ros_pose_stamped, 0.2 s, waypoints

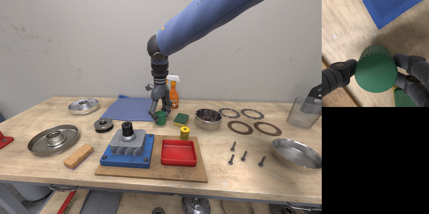R 737 58 63, 0 0 -100, 85 -53 0, 48, tips 0 -36 176, 15 34 178, -15 34 177. Camera 148 5 432, 88 7 -47, 8 -100 0
pose: {position: {x: 0.7369, y: 0.0581, z: 0.0625}, orientation: {x: 0.875, y: 0.484, z: -0.003, w: 0.001}}
gripper: {position: 0.0476}
thumb: {thumb_x: 0.0000, thumb_y: -0.0361, thumb_z: 0.1758}
index: {index_x: 0.0152, index_y: 0.0343, index_z: 0.1778}
middle: {middle_x: -0.0152, middle_y: 0.0337, middle_z: 0.1773}

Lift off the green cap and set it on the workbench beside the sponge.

pose: {position: {x: 0.7363, y: 0.0586, z: 0.0484}, orientation: {x: 0.875, y: 0.484, z: -0.001, w: 0.002}}
gripper: {position: 0.0329}
thumb: {thumb_x: 0.0000, thumb_y: -0.0063, thumb_z: 0.1658}
index: {index_x: 0.0152, index_y: 0.0115, index_z: 0.1710}
middle: {middle_x: -0.0152, middle_y: 0.0126, middle_z: 0.1712}
